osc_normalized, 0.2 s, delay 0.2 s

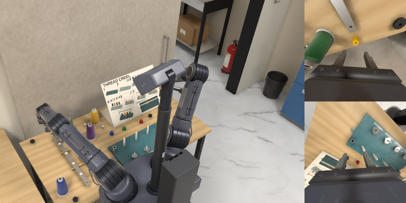R 386 -412 181, -1 0 -100, -64 76 0, 50. L 742 207 71, 38 -21 -90, 50 87 0, 55. Base. Camera -657 625 1436, 57 -51 -64, -62 -78 7

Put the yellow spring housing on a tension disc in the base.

[0.000, 0.000, 0.000, 0.000, 0.000, 0.000, 0.09, -0.004, 0.002, -0.028, 0.000, 0.000, 0.000, -0.01, 0.000, 0.000, 0.000]
